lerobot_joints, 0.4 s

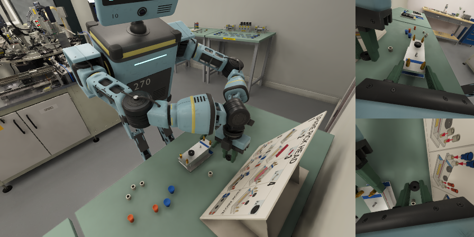R joints 100 -3 -84 48 -103 87 -44, 591 11 901, 1 -1 -100, 100 9 1, 24. L joints 79 41 -83 95 -48 33 -78, 475 21 898, 2 -93 -37, -100 -2 -1, 54. Torso joints 455. Base. Camera 815 -382 1424, -64 48 -60, 64 76 -9
{"right_j1.pos": 99.6, "right_j2.pos": -2.8, "right_j3.pos": -84.5, "right_j4.pos": 48.2, "right_j5.pos": -103.0, "right_j6.pos": 87.1, "right_j7.pos": -44.4, "right_grip.pos": 22, "left_j1.pos": 78.9, "left_j2.pos": 40.5, "left_j3.pos": -83.3, "left_j4.pos": 95.2, "left_j5.pos": -47.9, "left_j6.pos": 32.8, "left_j7.pos": -77.8, "left_grip.pos": 49, "t1.pos": 454.5, "forward.pos": 0.0, "left.pos": 0.0, "turn_left.pos": 0.0}

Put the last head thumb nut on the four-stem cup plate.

{"right_j1.pos": 101.3, "right_j2.pos": 2.9, "right_j3.pos": -85.9, "right_j4.pos": 60.7, "right_j5.pos": -100.1, "right_j6.pos": 88.9, "right_j7.pos": -78.9, "right_grip.pos": 0, "left_j1.pos": 78.9, "left_j2.pos": 40.5, "left_j3.pos": -83.4, "left_j4.pos": 95.2, "left_j5.pos": -47.9, "left_j6.pos": 32.8, "left_j7.pos": -77.8, "left_grip.pos": 40, "t1.pos": 454.5, "forward.pos": 0.0, "left.pos": 0.0, "turn_left.pos": 0.0}
